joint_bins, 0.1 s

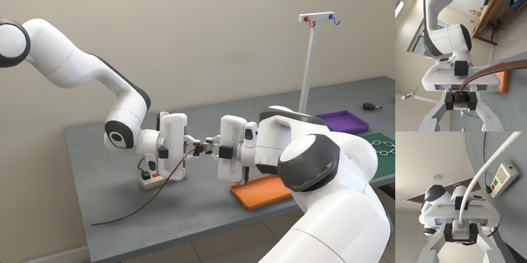R joints -17 67 52 80 47 58 -195, 702 37 153, -21 98 -8, -28 -14 -95, 25. L joints -13 36 29 116 108 67 -49, 651 57 165, 28 -96 6, -28 -14 -95, 22. Camera -153 -465 753, 74 47 -48, 54 -84 1

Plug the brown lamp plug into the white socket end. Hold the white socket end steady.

128 128 128 128 128 128 128 0 128 129 128 127 128 128 128 1
